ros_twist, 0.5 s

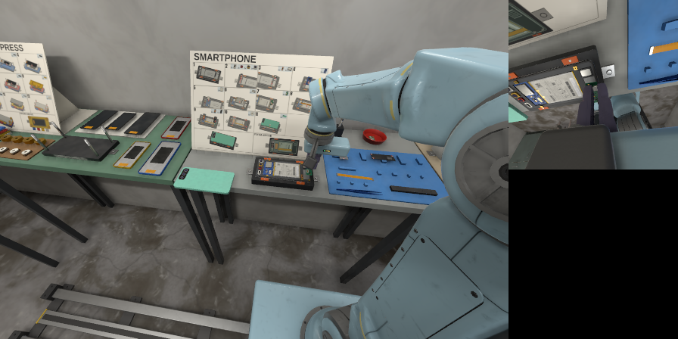R 419 94 55, -1 0 -100, -4 -100 0, 6. Base. Head 8 46. Camera 20 196 426, 69 10 -72, 14 -99 0

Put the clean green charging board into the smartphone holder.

twist: {linear: {x: -0.001, y: 0.006, z: -0.018}, angular: {x: -0.01, y: 0.00, z: 0.06}}
gripper: {position: 0.000}
cmd_vel: {linear: {x: 0.000, y: 0.000}, angular: {z: 0.000}}
head: {pan: 0.00, tilt: 0.00}
